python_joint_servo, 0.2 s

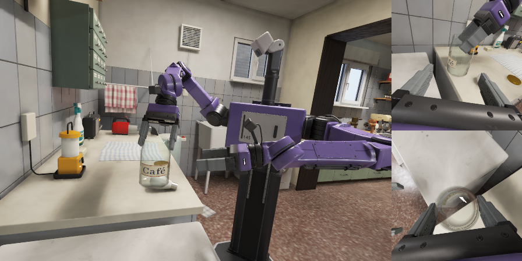R joints 150 37 30 99 -43 -48 -153, 612 -226 223, 51 18 -84, 35 -94 1, 81. L joints 87 34 89 93 137 20 -62, 583 -80 201, 28 -93 -22, -96 -29 0, 94. Torso joints 707. Camera 1074 127 373, -88 -43 -17, -45 89 9
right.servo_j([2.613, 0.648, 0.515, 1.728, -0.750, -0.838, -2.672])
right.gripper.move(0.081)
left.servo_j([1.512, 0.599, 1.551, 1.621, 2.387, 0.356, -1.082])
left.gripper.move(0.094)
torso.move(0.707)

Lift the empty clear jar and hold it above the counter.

right.servo_j([2.566, 0.605, 0.586, 1.701, -0.714, -0.847, -2.713])
right.gripper.move(0.070)
left.servo_j([1.514, 0.599, 1.549, 1.623, 2.387, 0.354, -1.079])
